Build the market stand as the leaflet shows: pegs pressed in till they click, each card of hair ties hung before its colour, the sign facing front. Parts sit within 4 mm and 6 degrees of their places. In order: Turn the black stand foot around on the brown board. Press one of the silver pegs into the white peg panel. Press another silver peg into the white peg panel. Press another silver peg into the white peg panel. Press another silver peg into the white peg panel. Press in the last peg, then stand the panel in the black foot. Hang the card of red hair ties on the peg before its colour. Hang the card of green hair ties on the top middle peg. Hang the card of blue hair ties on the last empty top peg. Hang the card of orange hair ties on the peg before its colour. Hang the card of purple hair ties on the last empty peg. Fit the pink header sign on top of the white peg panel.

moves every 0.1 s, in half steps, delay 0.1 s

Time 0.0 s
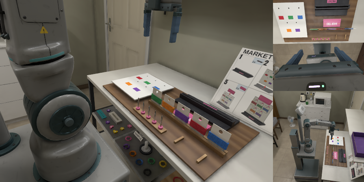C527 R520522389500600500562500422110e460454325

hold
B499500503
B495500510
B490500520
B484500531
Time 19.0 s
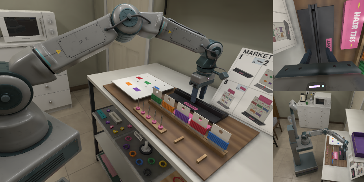C527 R575587410500600500417501444050e490509391

R462414490
R429436484498500501495
R404466478
R396490475501500502495
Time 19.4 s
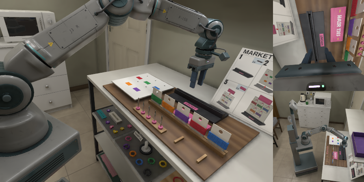C527 R567572408501600500417501444042e482496390

R393500473501500502500
R393502473498500501496
R391504474
R391504474498500501495
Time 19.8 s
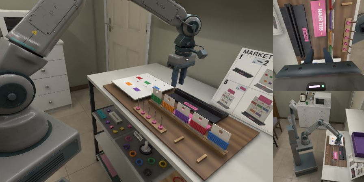C527 R544571403501600500417501444033e463479388

R391502474
R392502475501500502496
R395504476
R404512476
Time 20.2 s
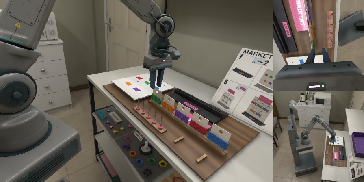C527 R521571398501600501417501444024e447467381

R437528484
R474542493498500501500
R496532500
R500512500
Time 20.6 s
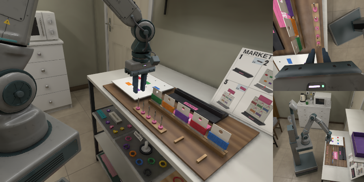C527 R507577395500600500418501443024e440463376

hold
R500500500
hold
hold
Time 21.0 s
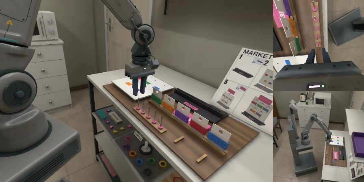C527 R507578395500600500418500443024e441463377

hold
R500524500
R500548500
R503560501
R504556498
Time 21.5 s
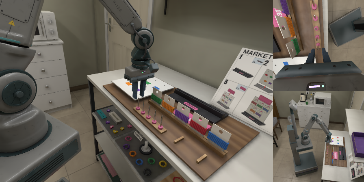C527 R507583395500600500418500443024e443465379

R502548499
R500538500
R500522500
hold
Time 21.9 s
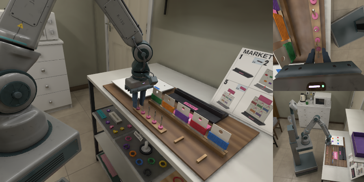C527 R507595394500600500418500443024e450470385

hold
hold
hold
R500500500500500500476
hold
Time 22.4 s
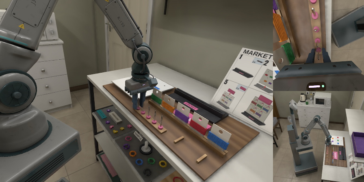C527 R507595395500600500418500443024e450470385

hold
hold
R500486500
R500464500
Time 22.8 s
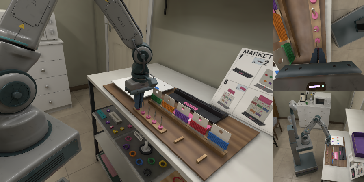C527 R507595395500600500418500443004e450470385

R498438501
R500416500
R502406513
R505408533
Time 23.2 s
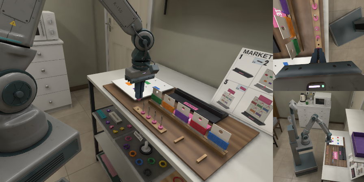C527 R507580395500600500418501443004e443465379

R509430563
R515464589e496516542
R516490606
R517500612
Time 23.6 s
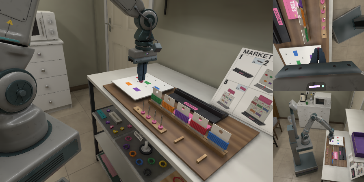C527 R510568410500600500418500443004e438464380

R518502609
R517502607
R517502607
R517500607
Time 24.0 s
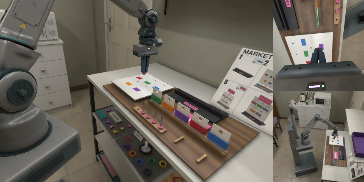C527 R514568433500600499418500443004e442472394

R518502609
R518502609
R517502607
R517500607
